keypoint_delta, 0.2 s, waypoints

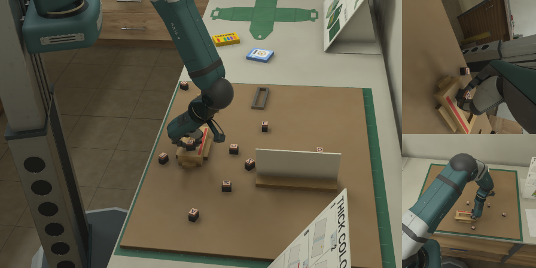R -84 892 1165, 15 89 43, -99 13 8, 10, tips 15 28 124, 15 62 125, 7 45 63. Base. Camera 960, -4 59 80, 100 6 0

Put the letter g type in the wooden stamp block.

R498501500490502501510499499t501510498i501490497m500500500
